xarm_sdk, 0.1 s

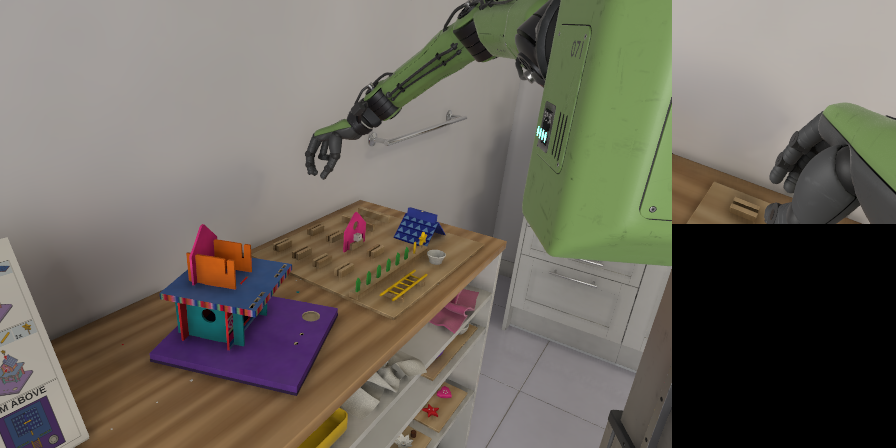R 426 -673 1101, 24 23 -94, 84 -54 8, 17, tips 15 31 124, 23 63 125, 6 63 125, -10 40 66. Base. Camera 261 419 1439, 10 -91 -39, -99 -12 3
arm.set_servo_cartesian([426.4, -673.2, 1101.0, 175.0, -18.5, 59.0])
arm.set_gripper_position(153)
arm.move_thumb(14.7, 30.5, 124.2)
arm.move_index(23.4, 62.7, 125.3)
arm.move_middle(6.5, 62.9, 125.2)
arm.move_ring(-10.3, 40.2, 65.8)
base.move(0.0, 0.0, 0.0)

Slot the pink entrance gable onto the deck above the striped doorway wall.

arm.set_servo_cartesian([389.0, -696.0, 1078.3, 176.1, -13.3, 58.7])
arm.set_gripper_position(151)
arm.move_thumb(14.7, 30.4, 124.2)
arm.move_index(23.3, 62.9, 125.3)
arm.move_ring(-10.3, 40.0, 65.4)
